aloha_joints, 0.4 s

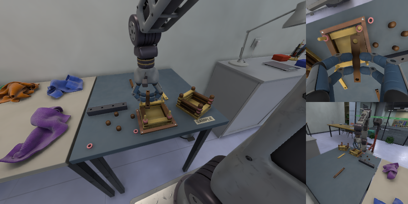R joints -9 -3 122 0 61 -62, 679 59 98, 0 0 -100, 33 94 0, 14, tips 18 -17 130, 18 13 130, -18 14 130, -18 -16 131. Torso joints 192. Base. Head -20 39. Camera 330 161 375, 73 -27 -63, -34 -94 0
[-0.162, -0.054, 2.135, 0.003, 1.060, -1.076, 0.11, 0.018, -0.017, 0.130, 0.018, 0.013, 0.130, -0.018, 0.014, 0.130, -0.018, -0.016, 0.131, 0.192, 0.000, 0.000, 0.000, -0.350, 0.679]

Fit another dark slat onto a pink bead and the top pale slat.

[-0.189, -0.085, 2.201, 0.001, 1.023, -1.267, 0.00, 0.018, -0.013, 0.127, 0.018, 0.004, 0.125, -0.018, 0.006, 0.125, -0.018, -0.005, 0.125, 0.192, 0.000, 0.000, 0.000, -0.349, 0.679]
